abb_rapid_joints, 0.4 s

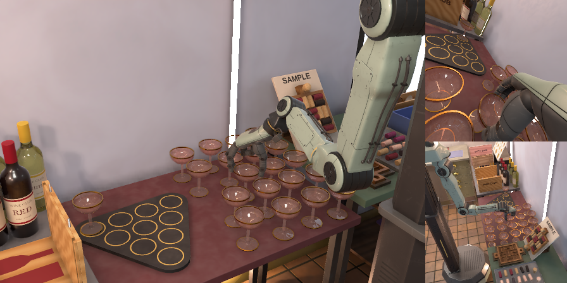R joints 14 5 96 29 -77 -52, 566 -10 855, 0 0 -100, 79 61 0, 77, tips 20 8 149, 31 104 150, 8 104 150, -14 49 73. Torso joints 748. Base. Camera -546 779 1638, 77 -45 -45, -50 -87 2
MoveAbsJ [14.2,4.5,95.8,29.1,-77.0,-52.2], vmax, fine, tool0;
g_MoveTo 77.4;
Set_thumb [19.8,7.6,148.7];
Set_index [30.6,104.1,149.9];
Set_middle [8.2,104.0,150.0];
Set_ring [-13.6,48.8,72.6];
Set_torso [747.9];
Set_base [0.0,0.0,0.0];

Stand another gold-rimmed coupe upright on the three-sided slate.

MoveAbsJ [12.8,5.5,106.5,27.9,-86.8,-45.9], vmax, fine, tool0;
g_MoveTo 63.0;
Set_thumb [20.5,21.2,148.6];
Set_index [29.9,96.7,149.8];
Set_middle [8.3,97.0,149.4];
Set_ring [-13.6,50.6,68.0];
